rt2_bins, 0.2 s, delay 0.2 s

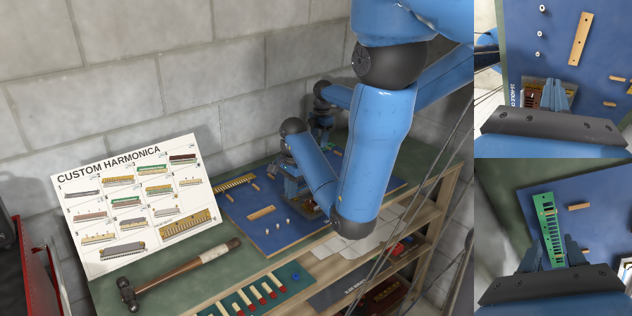R 640 -204 61, 0 0 -100, -100 1 0, 46. L 408 135 84, 0 0 -100, 100 0 0, 3. Base. Camera -287 727 757, 74 -43 -51, -53 -85 -5

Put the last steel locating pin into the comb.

0 128 128 128 128 128 128 131 121 107 127 128 128 128 242 128 128 128
